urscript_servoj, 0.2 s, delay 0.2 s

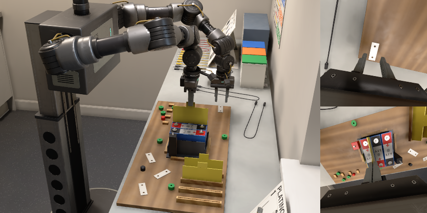R joints 107 -5 -111 88 -68 17 -2, 498 19 219, 0 0 -100, 10 -100 0, 0. L joints 92 35 -125 76 -58 9 -129, 581 366 72, 0 0 -100, -99 -13 0, 39. Torso joints 775. Base. Camera 798 -1446 1009, -25 84 -48, 96 28 -1
servoj([1.8606, -0.0830, -1.9439, 1.5398, -1.1800, 0.3052, -0.0392]) # right
rq_move(254) # right
servoj([1.6069, 0.6101, -2.1731, 1.3302, -1.0082, 0.1640, -2.2549]) # left
rq_move(165) # left
set_torso([0.775])
set_base([0.000, 0.000, 0.0000])

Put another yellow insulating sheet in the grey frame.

servoj([1.8504, -0.0829, -1.9488, 1.5397, -1.1759, 0.2954, -0.0395]) # right
set_base([0.000, 0.000, 0.0004])
